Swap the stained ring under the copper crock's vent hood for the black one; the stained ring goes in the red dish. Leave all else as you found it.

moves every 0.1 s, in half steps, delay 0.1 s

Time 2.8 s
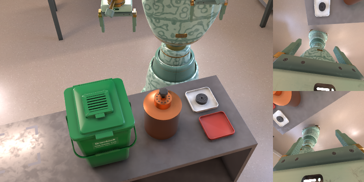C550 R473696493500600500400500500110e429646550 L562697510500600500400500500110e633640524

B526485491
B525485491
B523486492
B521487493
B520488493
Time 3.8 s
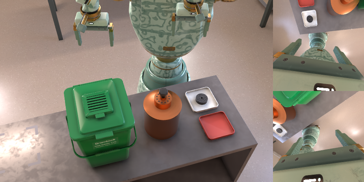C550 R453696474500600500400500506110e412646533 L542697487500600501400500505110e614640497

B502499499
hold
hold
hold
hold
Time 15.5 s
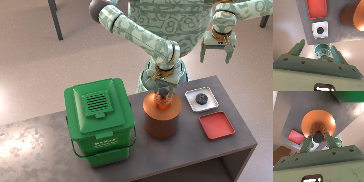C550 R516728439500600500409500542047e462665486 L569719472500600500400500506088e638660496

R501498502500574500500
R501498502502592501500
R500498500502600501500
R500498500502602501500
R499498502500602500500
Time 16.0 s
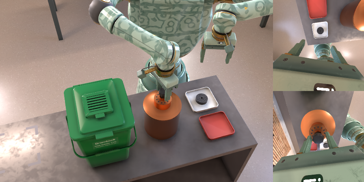C550 R516728438500600500460500592047e462665485 L569719472500600500400500506088e638660496

R499498502499604502500
R498498501501604502500
R500500500502602501500
R500500500502604501500
R499498502502602501500
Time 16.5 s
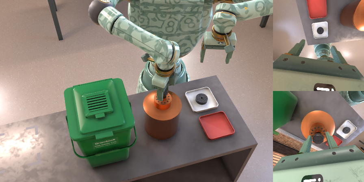C550 R516728438500600500553500585047e461666485 L569719472500600500400500506088e638660496

R499496502499602502500
R499498502499602502500
R500498500502602501500
R500498500502602501500
R499498502502604501500
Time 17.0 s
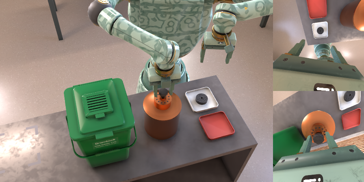C550 R515727438500600500600500504047e461667485 L569719472500600500400500506088e638660496

R501498502502602501500
R500498500501602502500
R500500500501604502500
R499498502502604501500
R499498502502602501500
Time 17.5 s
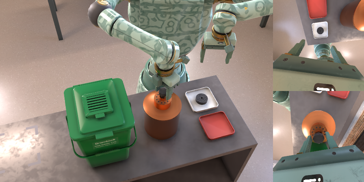C550 R516727438500600500558500419047e461668485 L569719472500600500400500506088e638660496

R499498502501602502500e496512499
R499498502501602502500
R499498502502602501500
R500498500502596501500
R500498500500560500500
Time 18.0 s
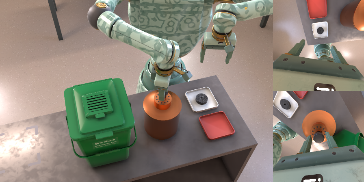C550 R516727439500600500466500406047e460671484 L569719472500600500400500506088e638660496

R500500500500520500500
R499500502
hold
hold
hold
R500498500500498500475
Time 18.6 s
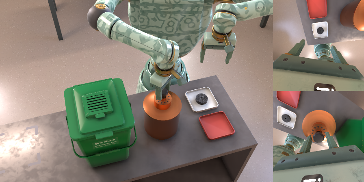C550 R516727438500600500442500418047e460671484 L569719472500600500400500506088e638660496

R498498499500494500500
R498500499500482500500
R498502499498468499500
R498504499498444499500
R498506499498418499500
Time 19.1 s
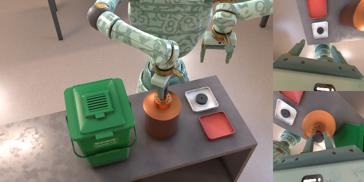C550 R515726438501600500459500409032e460671484 L569719472500600500400500506088e638660496

R498508499498400499500
R498508499498396499500
R498506499496396499500
R500506500496394499500
R500508500496396499500
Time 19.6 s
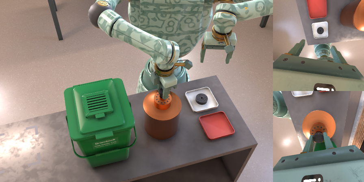C550 R515726438500600501548501412032e461669485 L569719472500600500400500506088e638660496

R500508500497394497500
R500506500497394497500
R500506500497396497500
R500506500497394495500
R500506500499396496500
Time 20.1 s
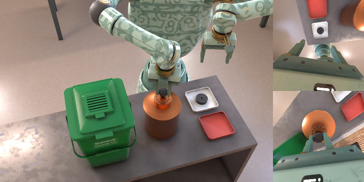C550 R515726438498600500600502492032e462667485 L569719472500600500400500506088e638660496

R499508502499396496500
R499508502499396496500
R499506502501394496500
R499506502501396496500
R499508502501394496500
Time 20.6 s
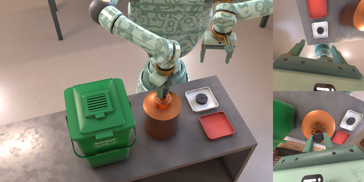C550 R516726438499600499561501579032e462666485 L569719472500600500400500506088e638660496

R499508502501396498500
R499508502501396498500
R499508502501396498500
R499508502501394498500
R499506502500396500500
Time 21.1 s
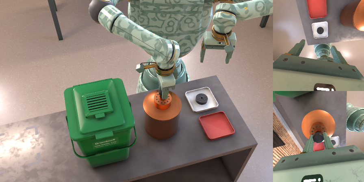C550 R516726438500600500468500595032e462665486 L569719472500600500400500506088e638660496

R499508502498396499500
R499508502499394498500
R499508502499418498500
R499508502499460498500
hold
